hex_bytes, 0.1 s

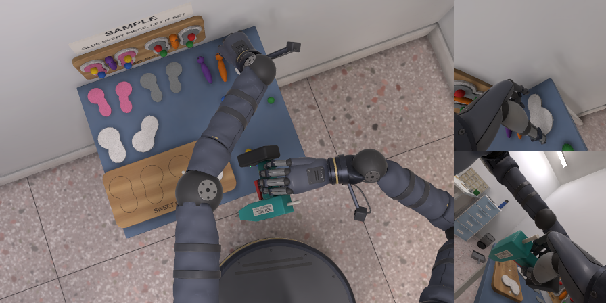R 92 1220 100, -71 70 2, -68 -69 -23, 22, tips 16 27 124, 22 64 125, 4 63 125, -12 62 122, -27 61 109. L 32 1354 446, 0 100 0, 48 0 -88, 66, tips 15 9 124, 15 -99 126, 6 -43 74, -9 -40 66, -21 -39 59. Base. Camera 2164, 0 99 14, 100 0 0

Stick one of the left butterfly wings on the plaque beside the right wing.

800800800800800800ED88008008008008008008008008007FD7EF7F580080080080480680F80080080041B7FF8147F98007EA7FB800800800800800800800800800800800800
